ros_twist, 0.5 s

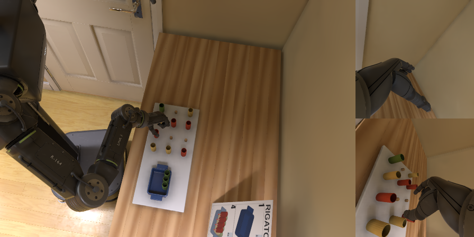R 479 -121 99, 35 -38 -86, 75 66 1, 30, tips 13 10 105, 13 69 105, 5 36 63, -8 33 56, -18 33 50. L 506 136 530, 74 -57 -34, -54 -82 19, 81, tips 13 10 103, 18 -89 104, 3 -89 105, -11 -90 102, -24 -88 86. Camera 476 -567 1165, 6 42 -91, 100 -9 2

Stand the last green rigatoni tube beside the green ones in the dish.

right_twist: {linear: {x: 0.003, y: 0.182, z: -0.030}, angular: {x: 0.02, y: 0.00, z: 0.49}}
right_gripper: {position: 0.030}
right_thumb: {thumb_x: 0.000, thumb_y: 0.000, thumb_z: 0.000}
right_index: {index_x: 0.000, index_y: 0.000, index_z: 0.000}
right_middle: {middle_x: 0.000, middle_y: 0.000, middle_z: 0.000}
right_ring: {ring_x: 0.000, ring_y: 0.000, ring_z: 0.000}
right_little: {little_x: 0.000, little_y: 0.000, little_z: 0.000}
left_twist: {linear: {x: 0.000, y: 0.001, z: 0.000}, angular: {x: 0.00, y: 0.00, z: 0.00}}
left_gripper: {position: 0.081}
left_thumb: {thumb_x: 0.000, thumb_y: 0.000, thumb_z: 0.000}
left_index: {index_x: 0.000, index_y: 0.000, index_z: 0.000}
left_middle: {middle_x: 0.000, middle_y: 0.000, middle_z: 0.000}
left_ring: {ring_x: 0.000, ring_y: 0.000, ring_z: 0.000}
left_little: {little_x: 0.000, little_y: 0.000, little_z: 0.000}
